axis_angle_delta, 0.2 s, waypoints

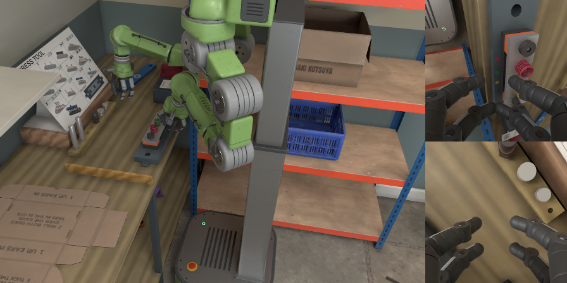R 521 -193 123, 7 10 -99, 79 -61 -1, 32, tips 18 -24 147, 18 24 147, -18 24 147, -18 -24 147. L 252 -10 149, 31 -37 -88, 94 -3 34, 26, tips 18 21 147, 18 -21 147, -18 -6 146, -18 5 146. Base. Camera -97 1131 985, 13 -78 -62, -98 -19 3

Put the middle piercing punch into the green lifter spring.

right position: 4.8 -1.4 -1.1; rotation: 0.02 -0.08 -1.00 13.3; gripper: 3.2; thumb: 0.0 0.0 0.0; index: 0.0 0.0 0.0; middle: 0.0 0.0 0.0; ring: 0.0 0.0 0.0
left position: 0.0 0.0 0.0; rotation: -0.70 0.12 -0.71 0.1; gripper: 2.6; thumb: 0.0 0.0 0.0; index: 0.0 0.0 0.0; middle: 0.0 1.1 -0.5; ring: 0.0 -1.1 -0.5
